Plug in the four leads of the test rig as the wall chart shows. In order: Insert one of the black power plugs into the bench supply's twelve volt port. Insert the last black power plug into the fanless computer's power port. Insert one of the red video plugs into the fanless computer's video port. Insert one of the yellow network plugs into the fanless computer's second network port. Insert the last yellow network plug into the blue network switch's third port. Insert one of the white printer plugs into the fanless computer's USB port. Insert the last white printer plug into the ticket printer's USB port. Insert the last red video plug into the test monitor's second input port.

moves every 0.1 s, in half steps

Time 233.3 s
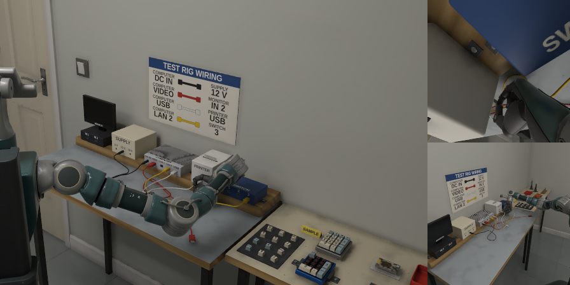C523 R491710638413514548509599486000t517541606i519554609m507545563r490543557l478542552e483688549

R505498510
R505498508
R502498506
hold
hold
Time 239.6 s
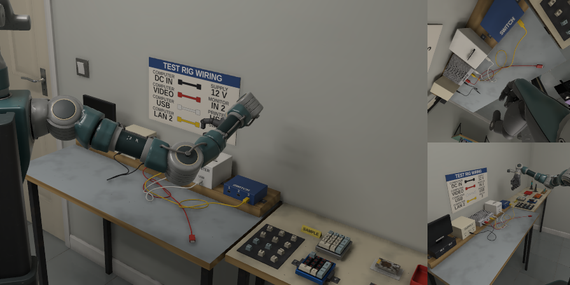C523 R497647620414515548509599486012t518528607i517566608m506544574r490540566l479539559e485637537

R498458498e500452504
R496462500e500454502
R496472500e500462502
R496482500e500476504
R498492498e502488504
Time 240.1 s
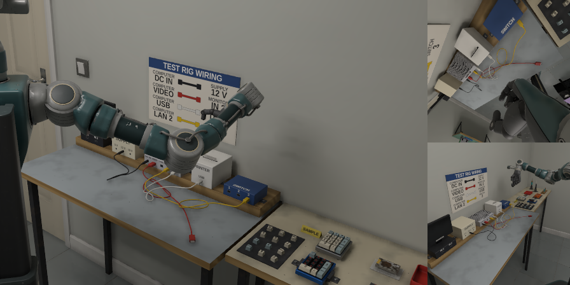C523 R497640620414515548509599486012t518528607i517566608m506544574r490540566l479539559e485628537

hold
hold
hold
hold
B499500501
B493499508
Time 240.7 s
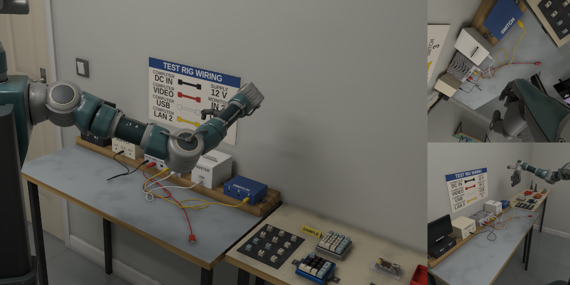C523 R497640620414515548509599486012t518528607i517566608m506544574r490540566l479539559e485627537

B481497521
B468494536
B458492547
B451491554
B448490558
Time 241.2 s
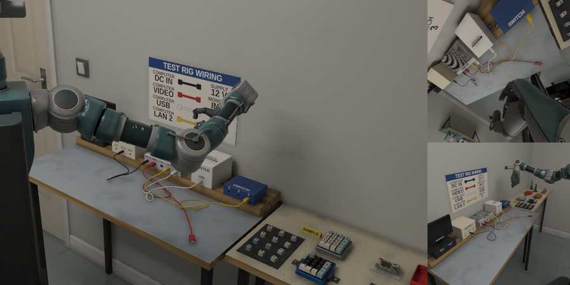C523 R489640621407515534511599488012t518528607i517566608m506544574r490540566l479539559e489627537

R496498500 B448489559
B452490555
B458492548
B467494538
B478496525
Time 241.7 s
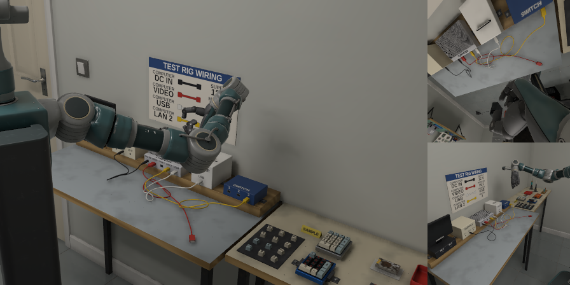C523 R480639620403515517513599490012t518528607i517566608m506544574r490540566l479539559e496627538

B491498511
hold
hold
hold
hold
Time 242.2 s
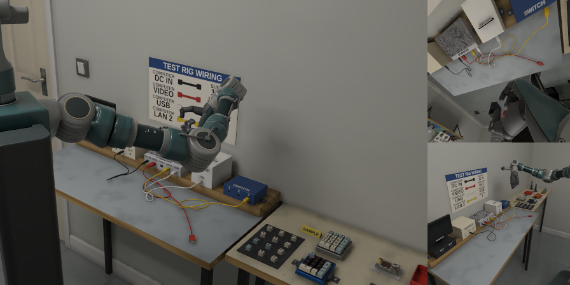C523 R479640621402515516514599490012t518528607i517566608m506544574r490540566l479539559e496627538

hold
hold
hold
hold
R498502496500494498500t500498500i500501500
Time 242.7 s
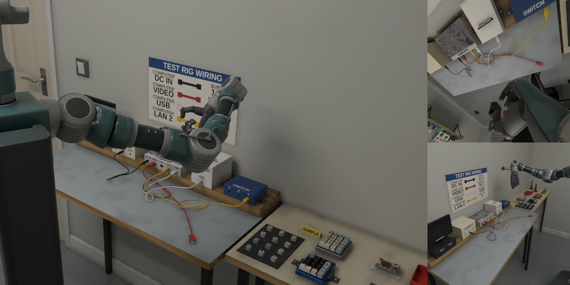C523 R479640620402515516514599490012t518528607i517566608m506544574r490540566l479539559e496627538

R500508494502486494500
R501516492501474488500
R503522490503462484500
R503528488505454482500
R503532486507450479500
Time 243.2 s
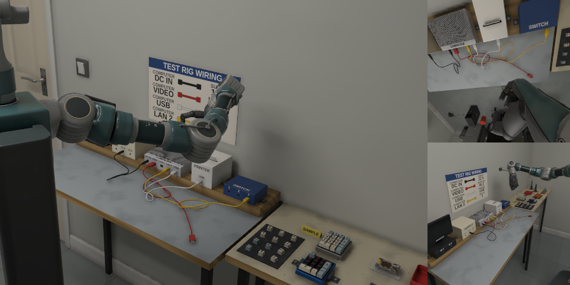C523 R480645617404525490526597498014t518526607i517567608m506544574r490540566l479539559e496622544

R503534484510446477500
R501532482513446479500
R501532482513446481500
R501532482515446483500e501482508
R501532480517446485500e504486496
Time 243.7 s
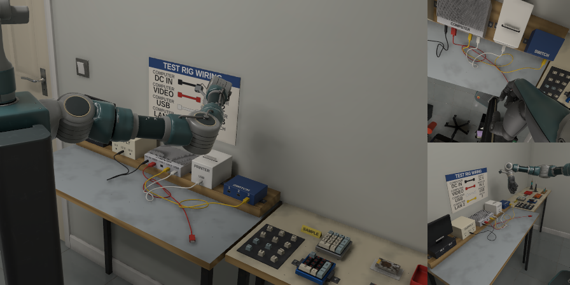C523 R482656611428546448537589527014t518526607i517567608m506544574r490540566l479539559e496618547

R501534480519448485500
R500534478519448487500
R500532478521448490500
R500532478522448492500
R500532478522448492500e500530474
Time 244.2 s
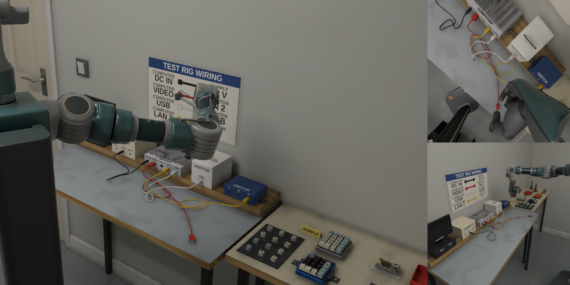C523 R485666605464563431524578558014t518526607i517567608m506544574r490540566l479539559e497620542

R500534476524446494500
R500534476524446498500
R500534474522448500500
R502534474522448502500e495540458
R502534474522448504500e491546457
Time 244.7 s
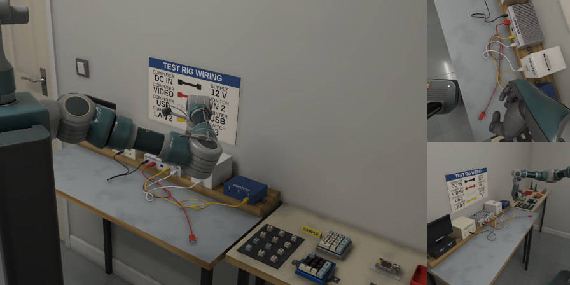C523 R486674600494576435494564576014t518526607i517567608m506544574r490540566l479539559e497629532

R502534474523448506500e493536454
R502534474521448509500e495524454
R504534474519448511500e487536459
R504534474519448513500e481546463
R504536474517448515500e484538467
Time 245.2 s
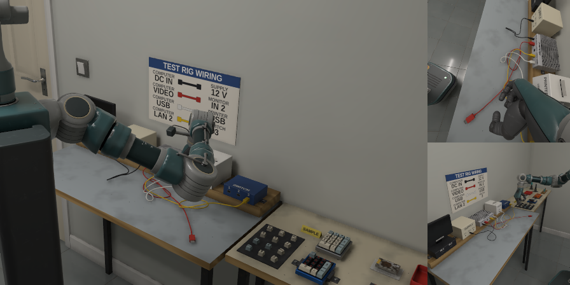C523 R488684594514587453452547574014t518526607i517567608m506544574r490540566l479539559e494639519

R504534474515446517500
R506534474515446517500
R506536474513448519500
R508536473511448519500
R508536475509448519500
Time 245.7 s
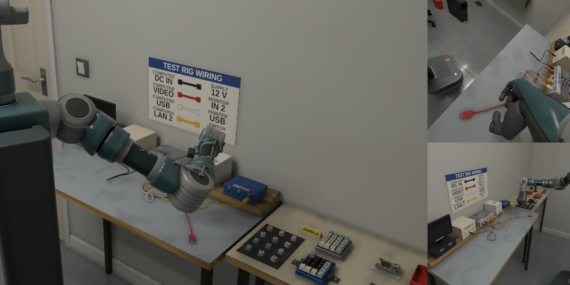C523 R491695587516596475413526542014t518526607i517567608m506544574r490540566l479539559e492643513

R508538475506448522500
R508544475504448522500
R508548475504448522500e504492530
R508548477501452520500e506488536
R509544479499458516500
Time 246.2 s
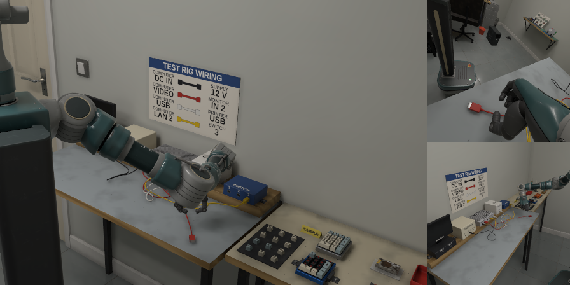C523 R493708581506598483400506499014t518526607i517567608m506544574r490540566l479539559e492643517

R505532486499470512500
R501520490499480508500
R500508494
hold
R498498498500500500500
R498500498
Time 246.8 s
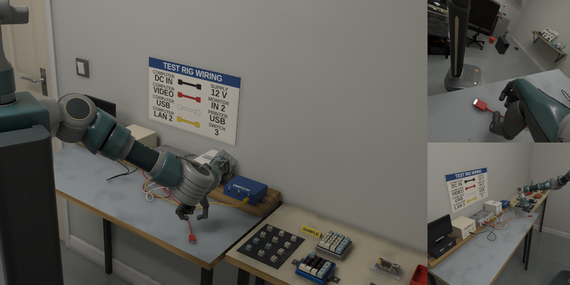C523 R494711579503598482401500487014t518526607i517567608m506544574r490540566l479539559e492643521

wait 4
R498500500
hold
hold
R496498500
hold
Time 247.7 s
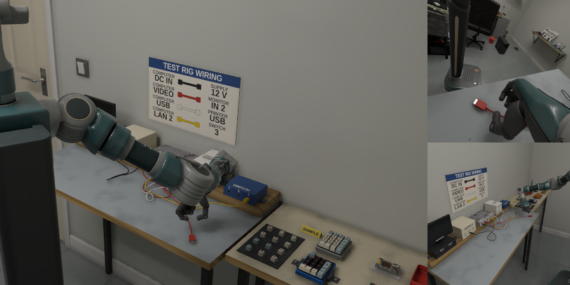C523 R494712579502598482401500487014t518526607i517567608m506544574r490540566l479539559e492643522

R496506498
R496520496
R495538492498502500500
R493552488498504500500
R493552488
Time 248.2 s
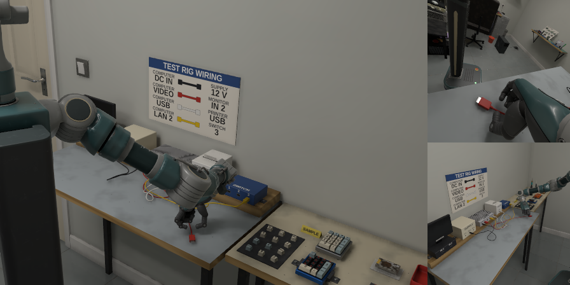C523 R493721577502598481401500488014t518526607i517567608m506544574r490540566l479539559e490646523

R495542490
R497530492
R498520494
R500512496
hold
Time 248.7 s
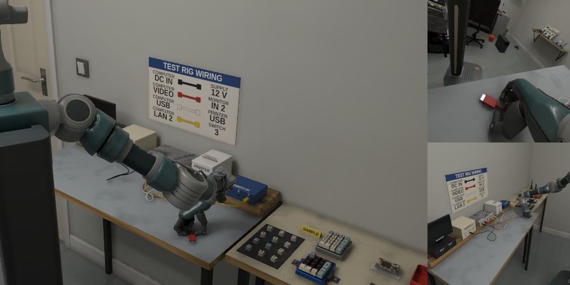C523 R493726576502598482401500488014t518527606i518567607m506544574r490540566l479539559e488649524

Rt499500501
R498510496i499500501
hold
R498508496t500504501i500496501
R498506496
R498504494i500496501
Ri501495500
Rt500503500i501495500
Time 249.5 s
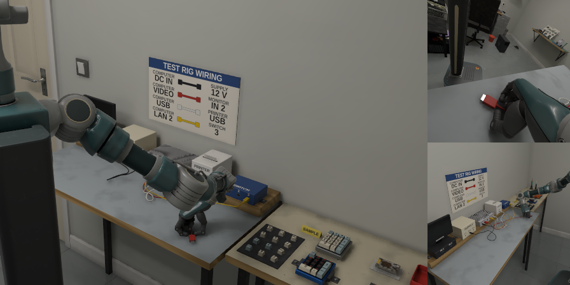C523 R493726576502598482401500488009t517529606i518563608m506544574r490540566l479539559e488649523

hold
Rt500503501i500496501
Rt500503501i500496501
R498504498t500503501i500496501
Rt500503500i500495500
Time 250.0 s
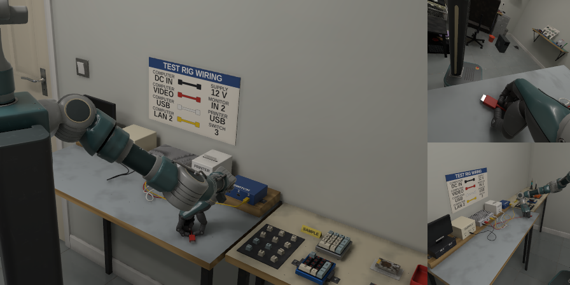C523 R493726576502598482401500488001t518534606i519556608m506544574r490540566l479539559e488649523

Rt500503500i500495500
Rt500503500
R498502498t500503501i500499501
R498500498t501510495i502490494m500500499r500500498l500500499
R498490498t503522485i505480484m500500497r500500497l500500497
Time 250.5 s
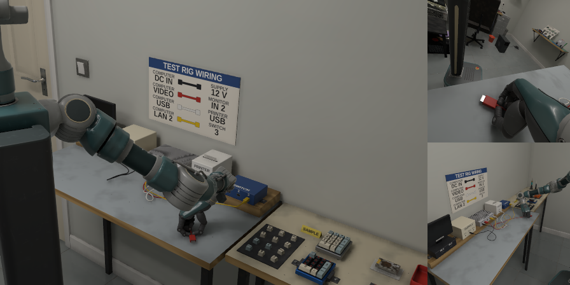C523 R493726576502598482401500488000t518537606i520552607m507544574r490540565l479539559e488649523

R498474498t505529476i507473474
R496450498t504526480i505476479m500500497r500500497
R496432496t504522485i505479484m500500497r500500497l501501498
R496422498t503519488i504482487m500500497l501501498
R498420498t502516491i503484490m500500497r500500497l501501498
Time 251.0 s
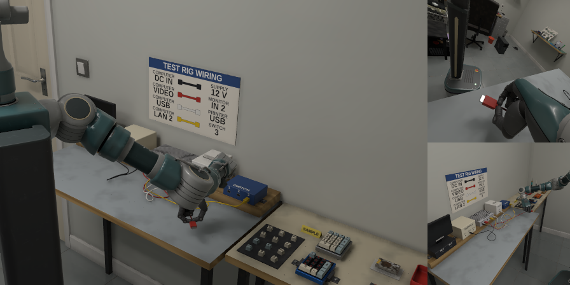C523 R493710576502598482401500488000t517538606i519552607m507544569r490540561l479540555e491644518

R498432500t503520487i504481486m500500497r500500497l500500498
R496454500t503517489i504483488m500500497l500500498
R496474500t503519488i504482487m500500497r500501498l500500498
Rl500501499
Rt503520487i504482486r500502499
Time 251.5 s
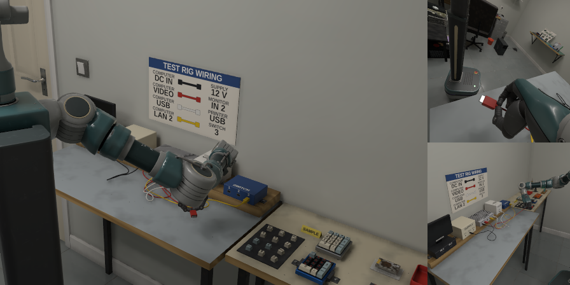C523 R493701576502598482401500488000t517538606i519551608m507544565r490541558l478541552e493641516

Rt503519488i504483487m500501499l500501499
Rt502516490i503485489r500501499
Rm500501499r500501498 B502501500
Rm500500499l500500499 B506502500
Rr499501499 B512504500
B519507500
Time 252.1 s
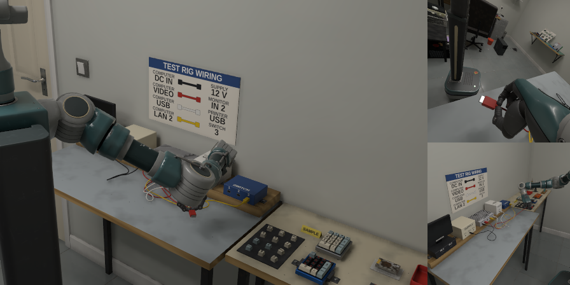C523 R491701577502598482401500488000t517538606i520551608m507545563r490542556l478542551e491641517

B526510500
R494498500500500498500 B533512500
B538514500
B543516500
B547517501
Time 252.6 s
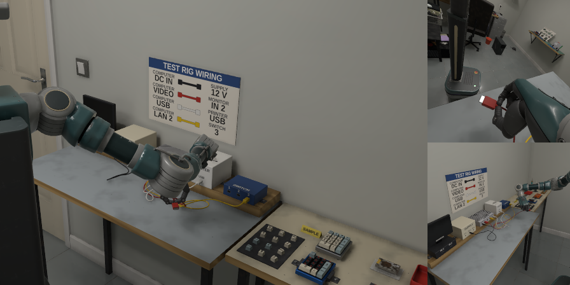C523 R475701588502598482401500488000t517538606i520551608m507545563r489543556l478542551e476641528

B552519501
B556521500
B559522500
B562523500
B564523501
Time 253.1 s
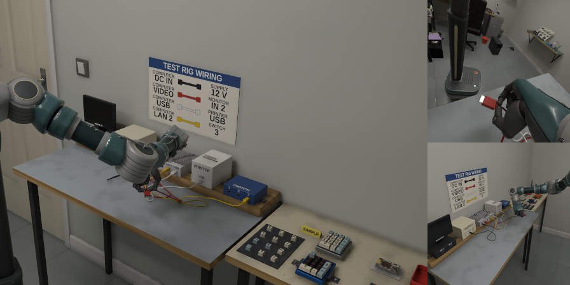C523 R449701607503598482401500488000t517538606i520551608m507545563r489543556l478542551e449641546

B566524500
B567525500
B568525500
B567525501
B566524501
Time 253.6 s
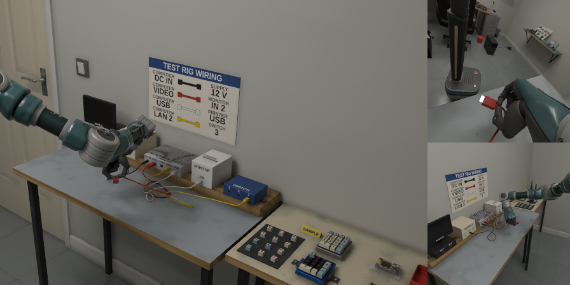C523 R417701629503598482401500488000t517538606i520551608m507545563r489543556l478542551e418641568

B564524500
B562523500
B559522500
B556520500
B551519500
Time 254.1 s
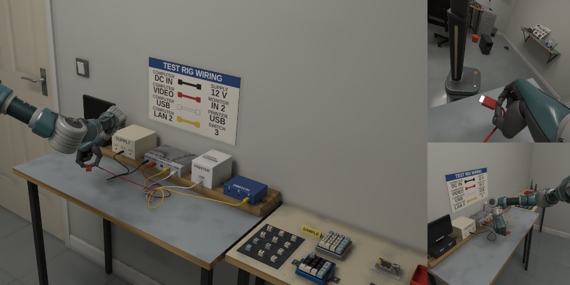C523 R389701648503598482401500488000t517538606i520551608m507545563r489543556l478542551e389641588

B547517500
B542515500
B537513500
B531512501
B525509501
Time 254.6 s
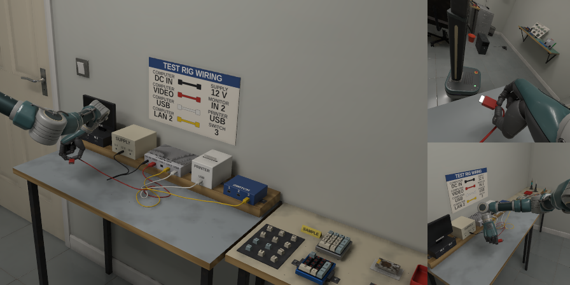C523 R371701661503598481401500488000t517538606i520551608m507545563r489543556l478542551e371641602

B518507500
B512504499
hold
hold
hold
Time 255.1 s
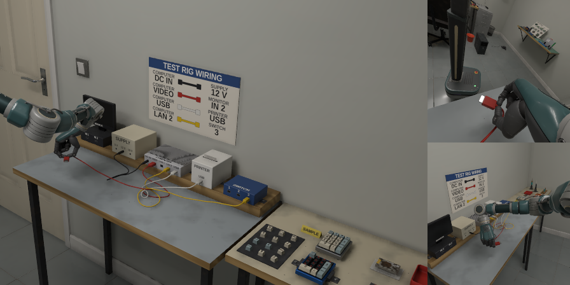C523 R365701665503598481401500488000t517538606i520551608m507545563r489543556l478542551e366641605

hold
hold
hold
hold
hold
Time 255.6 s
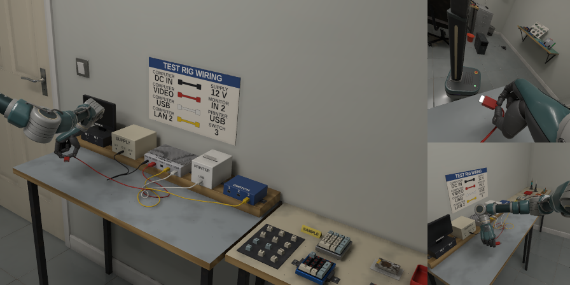C523 R365701665503598482401500488000t517538606i520551608m507545563r489543556l478542551e366641605

R498498502500506500500
R496498504500516500500
R495500508500528500500
R495500510500538500500
R495500514500548500500
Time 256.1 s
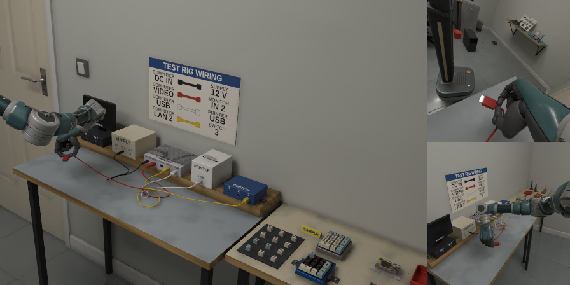C523 R365702667499598481400500507000t517538606i520551608m507545563r489543556l478542551e364643603

R493500517502554500500
R493500517502556500500
R495500514500556500500
R495500514500556500500
R493500517500556500500
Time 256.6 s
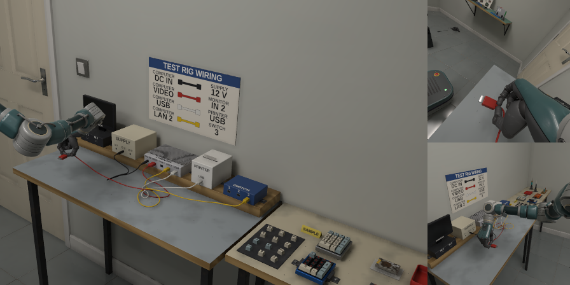C523 R364702671490598484416500555000t517538606i520551608m507545563r489543556l478542551e360649594

R493500517502556500500
R493500517502556500500
R493502515500558500500
R493502517500558500500e476516468
R493500517500556500500
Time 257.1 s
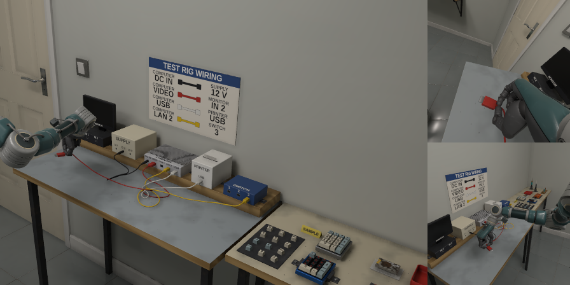C523 R362702676484598491455500590000t517538606i520551608m507545563r489543556l478542551e353655585

R493500515500556500500
R491500515500556500500
R491500517502556500500
R491500517502556500500
R491500515500556500500
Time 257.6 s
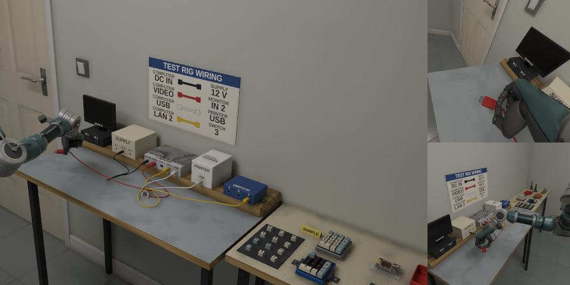C523 R361703680482598501505500600000t517538606i520551608m507545563r489543556l478542551e344660578

R491500515500556500500
R493500517500558500500t503518489i504483488
R493500517500558500500t503521486i504481485e444550526
R491502517498556500500t503518489i504484488m500500499r500501499
R491502517498556500500t503521486i504481485
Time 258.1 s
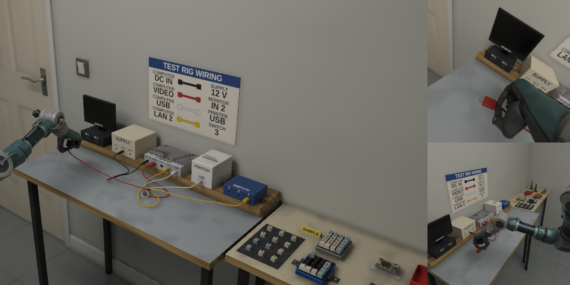C523 R359703685484598510555500584000t517538606i519551608m507545563r489543556l478542551e331672582

R493500517500558498500t504524483i505479482
R493500515500558498500t504526480i506477479
R491500515500556500500t505528477i507475476
R491502515498556500500t506530474i508473473
R493502517498556500500t505529476i507474475m500500501
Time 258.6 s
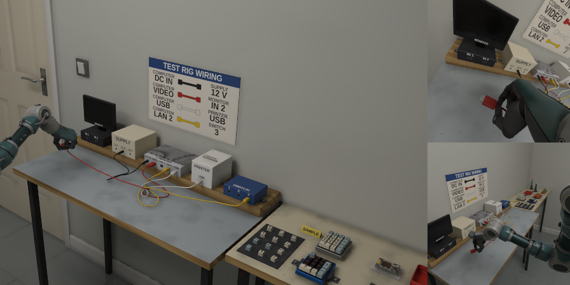C523 R358703689491598516589500545000t517539606i519552608m507545562r490543556l478542551e314682595

R493502517498556500500t505527479i507475478
R493502515498558498500t505524481i506477480r500500501
R491500515498558498500t504522484i505478483m500500501r500499501l501500501
R491502517500556500500t504520486i505481485m500500502r500499502e465500575
R495506518500556500500t503517489i504483488m500500503r500499502l501499502
